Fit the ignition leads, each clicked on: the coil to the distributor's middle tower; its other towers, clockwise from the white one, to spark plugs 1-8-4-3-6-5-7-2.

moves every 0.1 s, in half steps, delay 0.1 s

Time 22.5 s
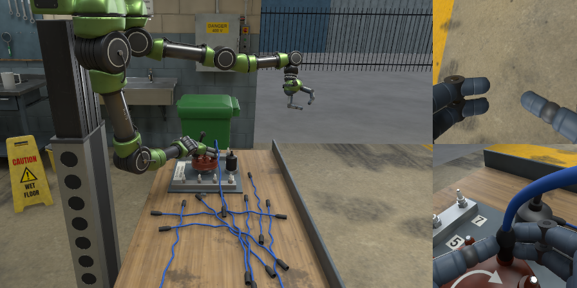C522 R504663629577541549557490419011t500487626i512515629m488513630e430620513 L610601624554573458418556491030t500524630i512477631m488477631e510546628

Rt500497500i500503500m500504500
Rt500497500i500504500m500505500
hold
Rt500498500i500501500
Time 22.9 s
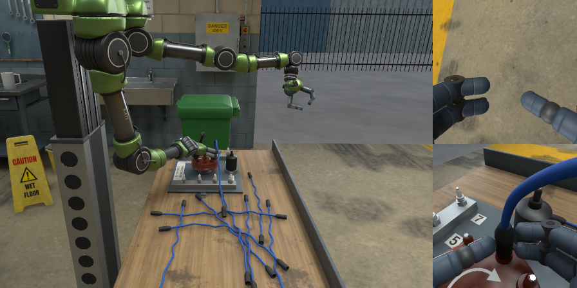C522 R504664629577541549558490419018t500483626i512519629m488517630e430620513 L610601624554573458418556491030t500524630i512477631m488477631e510546628

R496494498i500499500
R493478497i500499500m500502500
R486460492t500498501i500500501
R468436482t500497502i500501501
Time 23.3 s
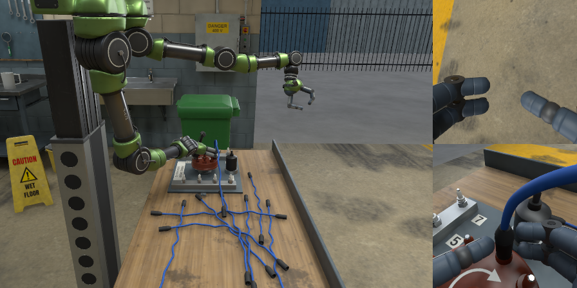C522 R504662629577541549558490419021t500482627i512519629m488520631e430620513 L610601624554573458418556491030t500524630i512477631m488477631e510546628

R450416470503500501500i500502501
R439390458513500506500t500498502
R438374449528502515500
R454372446548504524500t500499501 L491502494494494499500
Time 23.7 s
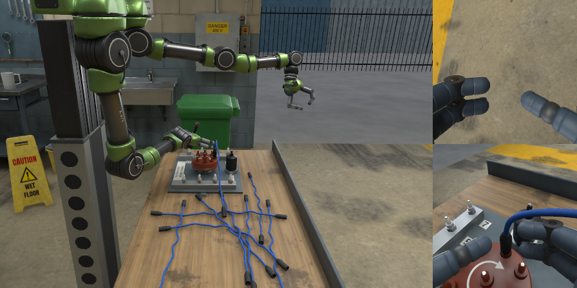C522 R496647624576541551558494419025t500479629i512520630m488521631e425622505 L610601624554573458418556491030t500524630i512477631m488477631e510546628

R480378442565510532500 L487508491487488499500
R514394428573518537500 L488522484476480496500
R537412413572526540500 L489532474468474494500
R559442387564532542500 L485546457460466492500
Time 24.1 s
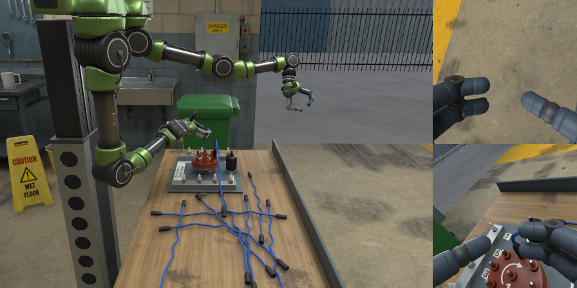C522 R493626613572535560550535421026t500478629i512521630m488521631e419622493 L609603622558568456419556480030t500524630i512477631m488477631e507555629

R573470367555536546500 L477552441451462490500
R576502351542536549500 L465558421446458489500
R572524347533532545500 L457558404440454488500
R562544346525528543500 L449560393436448488500
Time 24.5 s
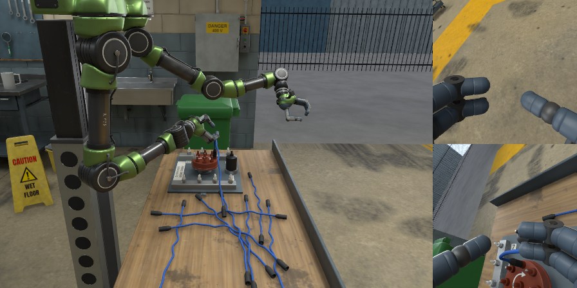C522 R505622591573537557520568430026t500478629i512521630m488521631e411621484 L606612612572552454431549448030t500524630i512477631m488477631e497579626

R552556345519524542500 L445560390434442489500
R544564345519524542500 L444560396435438491500
R542566344519526542500 L441560405436434493500
R543564343521528541500 L438554416437434494500
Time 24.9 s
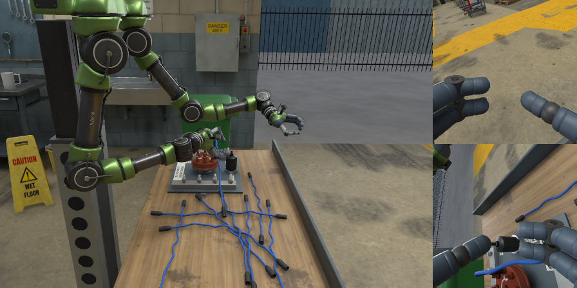C522 R514631565570549553492578438026t500478629i512521630m488521631e399619483 L598622594588532466458526413030t500524630i512477631m488477631e474605616

R545562342524530542500 L433550424437434497500
R548558343524534539500 L432542429440436498500
R549556344526536538500 L429538431441438499500
R551554343527538535500 L429536431444440502500
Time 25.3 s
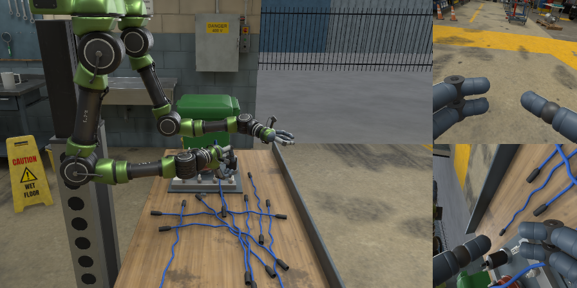C522 R522642538565558549464581454026t500478629i512521630m488521631e393618491 L587630581597524493495491401030t500524630i512477631m488477631e450617606

R550554342527538535500 L427538428449442506500
R547556341527536535500 L425542422456446509500
R546556344527536535500 L420546418461446513500
R541552354525532532500 L415554424464446518500
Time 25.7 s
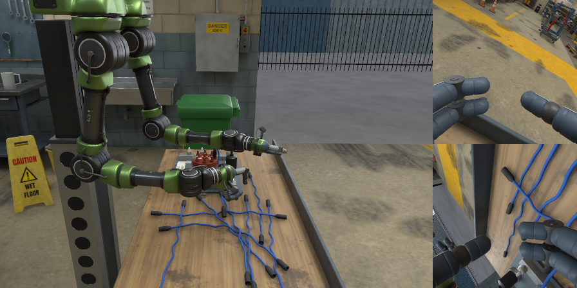C522 R530651511563563546440576477026t500478629i512521630m488521631e399620500 L575637569594529518528463412030t500524630i512477631m488477631e436621602

R535544372522528528500 L408560432465444527500
R526534399517522523500 L402564446460440534500
R518524427512516516500 L399564455457438541500
R510514459506510510500 L400562461453438546500
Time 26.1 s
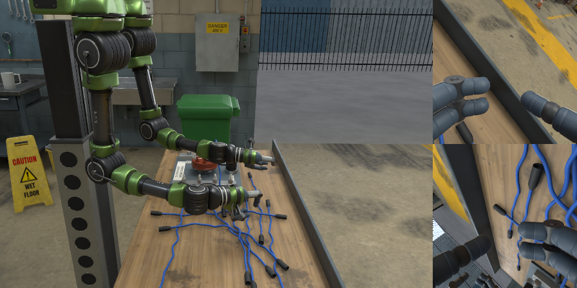C522 R537659490559567545426567497026t500478629i512521630m488521631e411622500 L559648557578550538561453437030t500524630i512477631m488477631e434621597

L401556463451440550500
R500500496 L406546460450442552500
L411534452450444555500
L409522441451448557500
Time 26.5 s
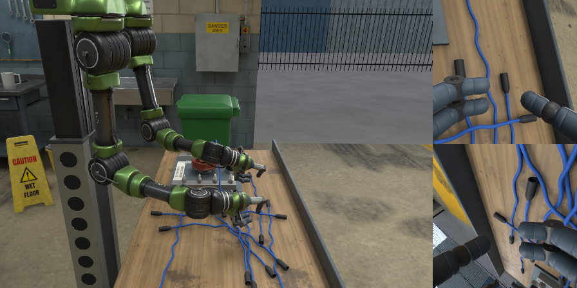C522 R538660486558568545424565501026t500478629i512521630m488521631e414622499 L541659550544580541590462476030t500524630i512477631m488477631e437619591

L404510430451450561500
L395500419456454565500
L394500418460460565500
L417528439472472550500
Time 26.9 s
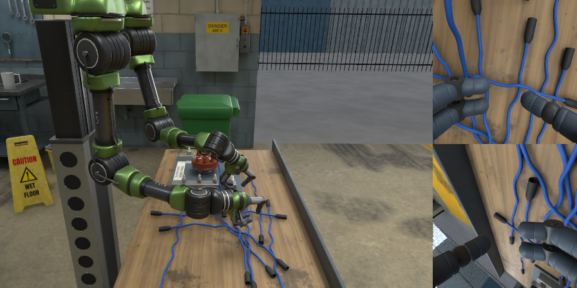C522 R538660486558568545424565501026t500478629i512521630m488521631e414622499 L523662537502597523599495510030t500524630i512477631m488477631e443617584

L449562468483484529500
L478576490
L492566503
L496540505
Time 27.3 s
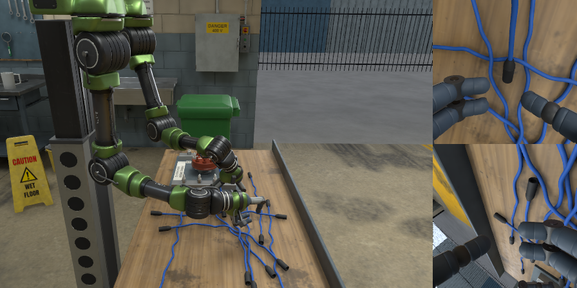C522 R538660486558568545424565501026t500478629i512521630m488521631e414622499 L514672530483598513597514519030t500524630i512477631m488477631e445615581

hold
L499504503500500500500
hold
hold
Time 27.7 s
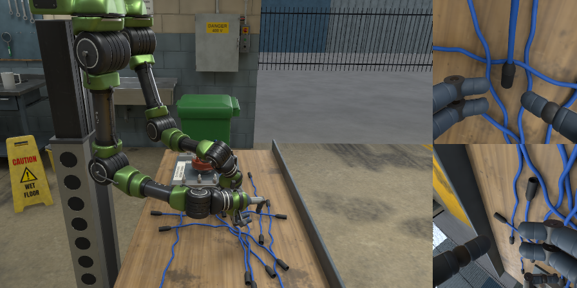C522 R538660486558568545424565501026t500478629i512521630m488521631e414622499 L514675531483598513597514519030t500524630i512477631m488477631e445615581

hold
hold
R498498504
R499498506 L498496504
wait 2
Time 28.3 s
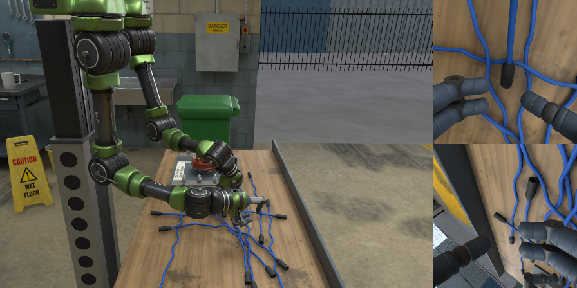C522 R538660487558568545424565501026t500478629i512521630m488521631e414622499 L514675531483598513597515519030t500524630i512477631m488477631e445615581

hold
L496510505501504494500
L495520508504508488500
L492530510508512483500
L493534511509514480500
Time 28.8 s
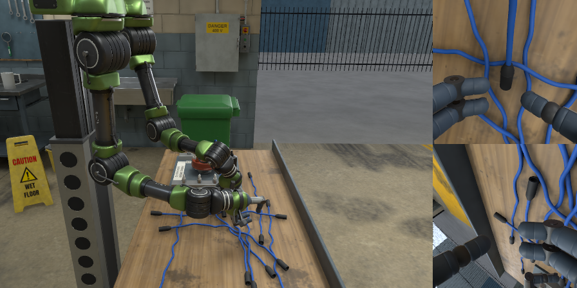C522 R538660487558568545424565501026t500478629i512521630m488521631e414622499 L514677531486598514598512518030t500524630i512477631m488477631e444616582

L493538511507512484500
L496538512504508488500
L496536509
L496532509
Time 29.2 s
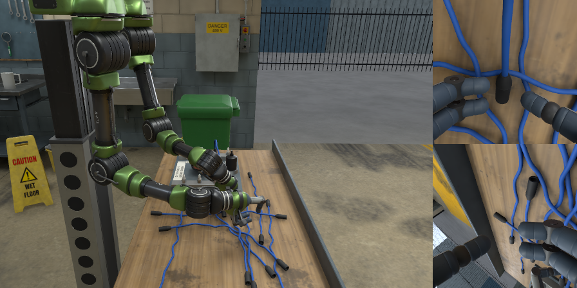C522 R538660487558568545424565501026t500478629i512521630m488521631e414622499 L513683533496598519599502511030t500524630i512477631m488477631e440617584

L497520507
L498510504
hold
hold
